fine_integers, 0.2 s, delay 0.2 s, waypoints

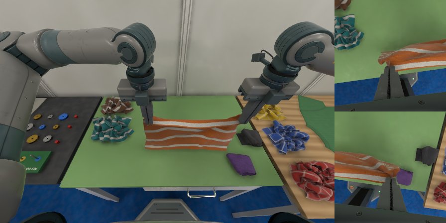R 416 -282 1106, 0 0 -100, 1 -100 0, 2. L 413 66 1106, 1 0 -100, 1 -100 0, 3. Base. Head 0 48. Camera 134 -1 1466, 67 0 -75, 0 -100 0
41562,-28183,110630,-31394,-210,-71,247,41290,6584,110555,-31410,-124,-140,255,0,0,0,12,8378

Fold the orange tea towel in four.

40679,-28204,108814,-31471,-238,-22,0,40426,6578,108777,-31321,-32,-164,0,0,18,1,45,8371
